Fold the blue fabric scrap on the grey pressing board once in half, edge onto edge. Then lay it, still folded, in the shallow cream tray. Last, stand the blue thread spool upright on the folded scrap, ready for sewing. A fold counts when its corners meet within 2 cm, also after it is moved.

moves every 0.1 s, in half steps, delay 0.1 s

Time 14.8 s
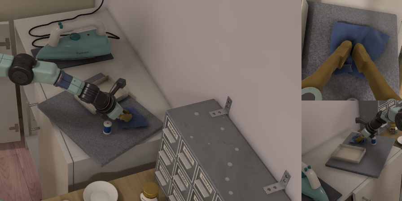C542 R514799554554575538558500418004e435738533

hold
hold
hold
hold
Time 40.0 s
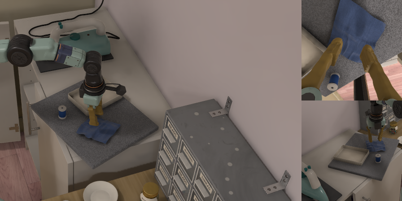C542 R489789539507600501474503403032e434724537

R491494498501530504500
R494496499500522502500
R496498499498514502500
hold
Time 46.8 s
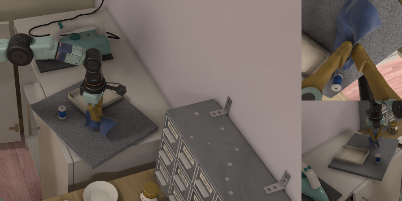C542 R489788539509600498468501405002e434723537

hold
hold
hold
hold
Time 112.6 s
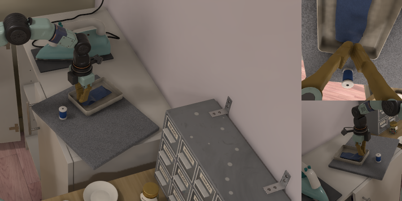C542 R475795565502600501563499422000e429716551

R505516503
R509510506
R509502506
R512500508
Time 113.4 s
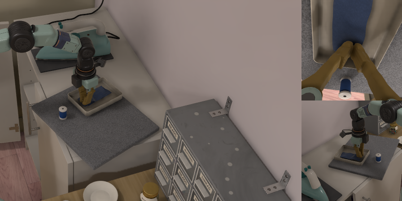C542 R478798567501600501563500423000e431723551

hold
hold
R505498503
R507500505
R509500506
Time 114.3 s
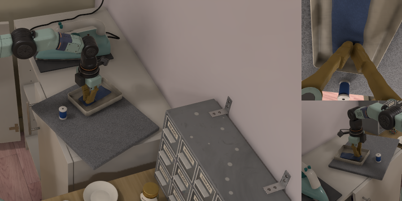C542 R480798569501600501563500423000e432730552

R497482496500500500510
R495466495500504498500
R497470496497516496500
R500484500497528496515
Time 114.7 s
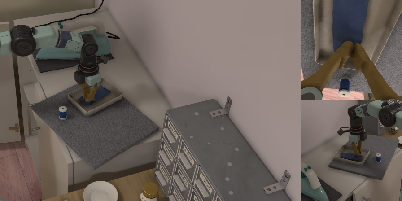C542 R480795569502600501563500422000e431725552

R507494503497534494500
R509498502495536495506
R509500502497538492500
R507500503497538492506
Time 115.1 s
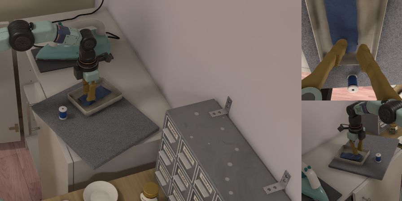C542 R481793569506600498543496410021e431723553

R509500504499538492500
R509500504499538492506
R509500504498538490500
R509500502498538490506
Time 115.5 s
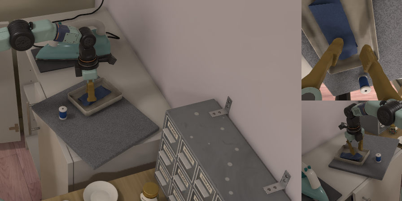C542 R482793570510599494516492402033e430724555

R509498502500538490500
R509498502500538490506
R509500504500538490500
R509502504500538490506
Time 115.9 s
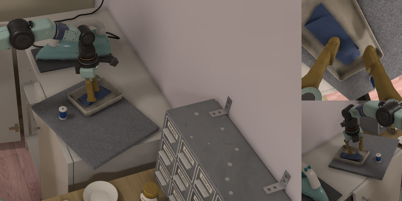C542 R484793570515598490487492401045e430724556

R509502504500538488500
R509500502502536487505
R507502503502536487500
R507502503502536487503
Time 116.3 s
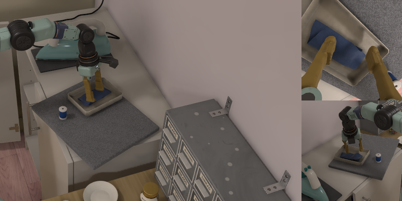C542 R486793571520597485460494408056e429726558

R507502503502530489500
R507500503502522491500
hold
hold
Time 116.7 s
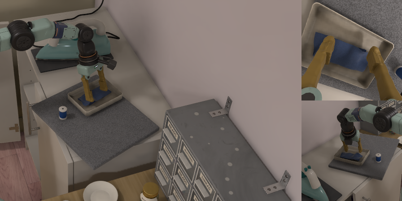C542 R487793572524595482441499419059e429728559

R500500500500500500500
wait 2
R500502500
R500506500
R500508500500502498500
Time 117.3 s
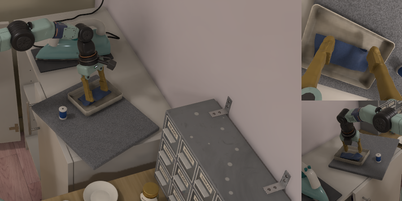C542 R487794572524595482440500420059e429728560

R502510500
R502510500498502498500
R500510500
R500510500500502498500
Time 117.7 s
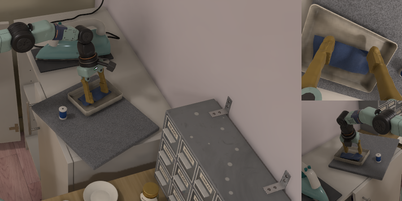C542 R488796572525595480439500421059e429730560

R500510500500502498500
R500508500
R500506500498500498500
hold
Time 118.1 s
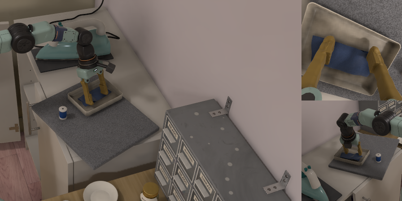C542 R488797572526595480438500422059e429731560

R500502500
R500502500
hold
R500502498
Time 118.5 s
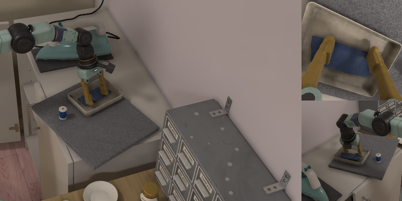C542 R488798572526594479438500422059e428731561

hold
R500502500
hold
R500502500
hold
hold
R500500500
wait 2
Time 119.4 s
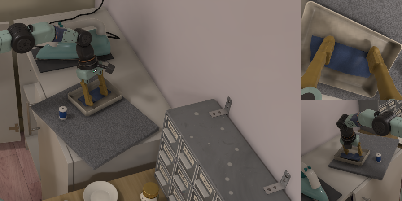C542 R487798572526594479438500422059e428731561

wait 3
R502502500
R502504500
hold
hold
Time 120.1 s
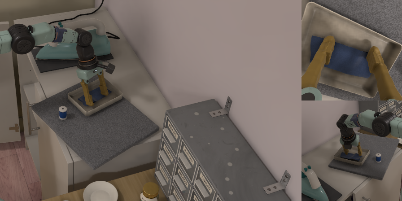C542 R488798572526594479438500422059e429732561

R500504500502500500500
R500504500504500501500
hold
hold
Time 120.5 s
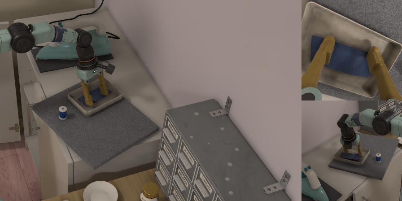C542 R488798572526595481438501421059e429731560

R500506500500500498500
R500506500498500498500
hold
R502506502500500500504
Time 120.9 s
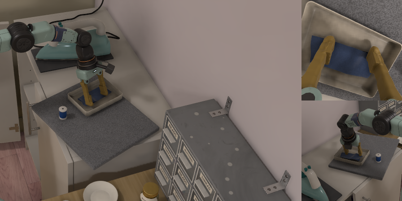C542 R487798572527594480438500421059e428730560

R503506504500496500500
R503506506500492500507
R501506506502490500500
R501506506502490500500
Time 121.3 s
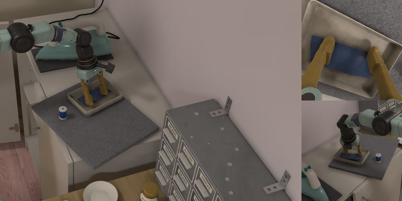C542 R488798572527594480441500419060e428731561

hold
hold
hold
R502504502498500500500
hold
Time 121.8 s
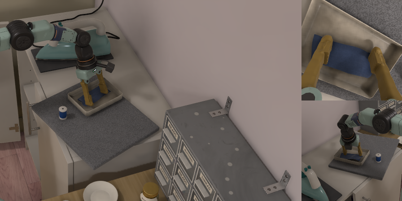C542 R487798573528594482444500417066e428729561

R502502502496500499500
R502502500494500499500
R500502500
R500502500496500499500
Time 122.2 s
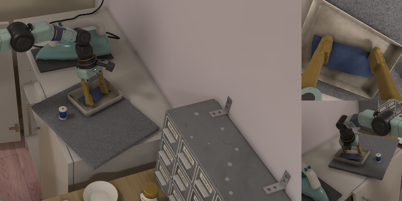C542 R488798573528594479444498417066e428731561

R500500500
R500498500
R500496500
R500492500502500502500
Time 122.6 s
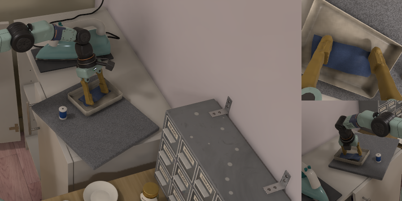C542 R488798573529593477444497417066e428731562

R498486502504500501500
R497480505504500501500
R490480514504500501500
R485482519504500501500
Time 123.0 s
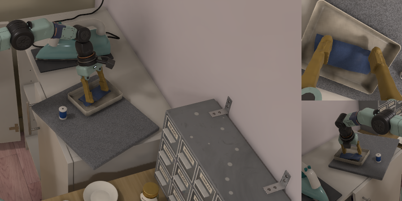C542 R488795574528594479444499417066e428728562

R490488514
hold
hold
hold
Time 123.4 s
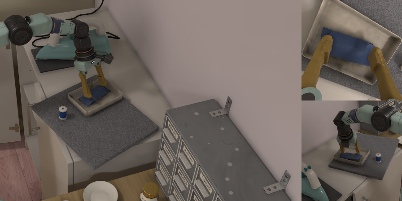C542 R486793577528594481444500417066e427725562

R495494495505492503500
R488486490507484505497
R481476485509476506500
R478470482512470508495
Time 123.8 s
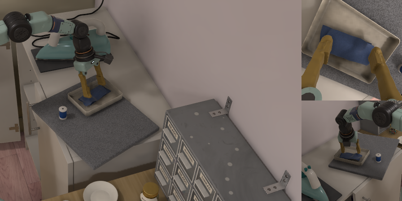C542 R485791576527595485448501414066e426720561

R478470480514466508500
R476472478514466508500
R469474473509466506500
R463478466507464503492
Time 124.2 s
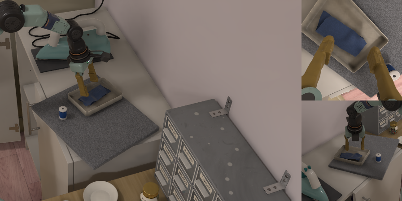C542 R480785572524597500470508405061e423706553

R453488454500464500500
R442498441492464499495
R435502437488462500500
R437504436487464498497
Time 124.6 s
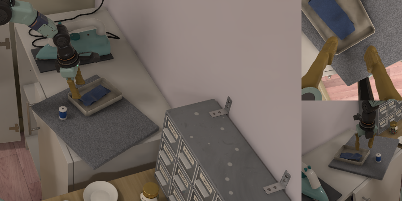C542 R470782562523597507495508400048e417696546

R447504447488470500500
R460504461490478500500
R478504480494488501500
hold
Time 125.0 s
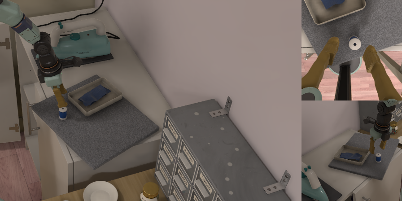C542 R459783551523597505517501401045e410690541

hold
hold
R500500498
hold
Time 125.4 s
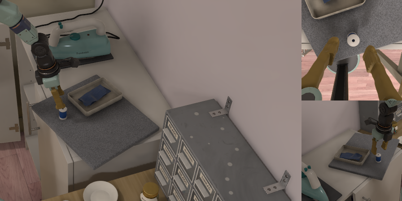C542 R459783550523597505519500402045e410689541

hold
R504518499
R506536499
R508544499
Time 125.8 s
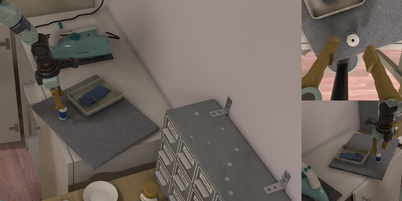C542 R459784550523597504519500402045e411690541

R508542499
R506538499
R504532499
R502518500
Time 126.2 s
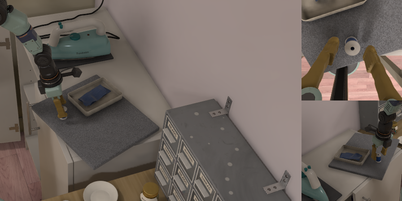C542 R460793550522597504519500402045e417695542

R500506500
hold
R500500500500500498470
hold
